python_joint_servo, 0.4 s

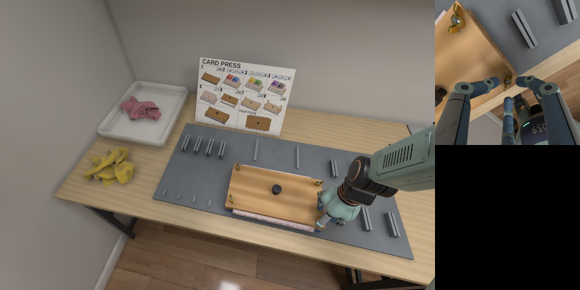R joints 8 18 134 2 21 146, 329 -49 104, 0 0 -100, -91 -41 0, 37, tips 0 -24 146, 22 12 147, -25 16 146. Torso joints 293. Base. Camera 44 228 738, 60 14 -79, 23 -97 0
arm.servo_j([0.138, 0.321, 2.338, 0.031, 0.367, 2.554])
arm.gripper.move(0.037)
arm.move_thumb(0.000, -0.024, 0.146)
arm.move_index(0.022, 0.012, 0.147)
arm.move_middle(-0.025, 0.016, 0.146)
torso.move(0.293)
base.move(0.000, 0.000, 0.000)

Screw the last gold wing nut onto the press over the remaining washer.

arm.servo_j([0.141, 0.317, 2.337, 0.047, 0.374, 1.579])
arm.gripper.move(0.033)
arm.move_thumb(0.000, -0.025, 0.146)
arm.move_index(0.021, 0.013, 0.147)
arm.move_middle(-0.022, 0.012, 0.146)
